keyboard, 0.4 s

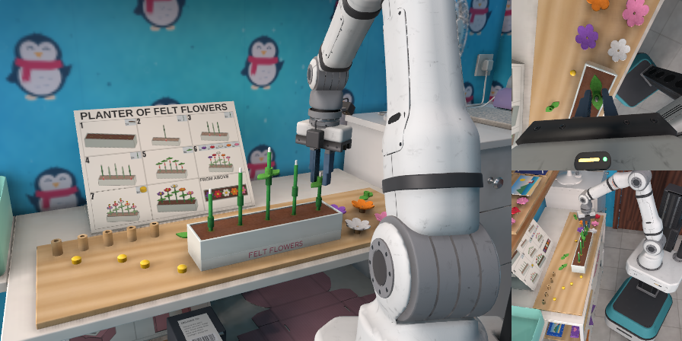R 147 305 884, 0 100 0, 77 0 -63, 19. Base. Camera 454, 0 31 95, 100 -1 0

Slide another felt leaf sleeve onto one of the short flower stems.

> f27 x1
